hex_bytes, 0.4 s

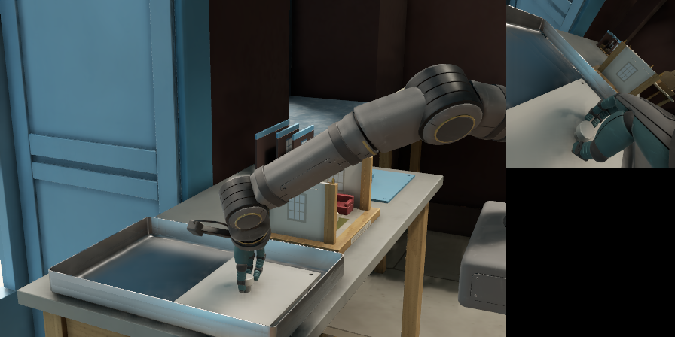R -14 506 1053, -10 99 7, 31 -4 95, 35, tips 12 15 104, 18 63 105, 3 63 105. Base. Camera 538, 0 28 96, 100 0 0

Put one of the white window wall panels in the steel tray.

8468E852C7FC83E80EB3C7FE8457FF8017C38007FF7A9800800800800
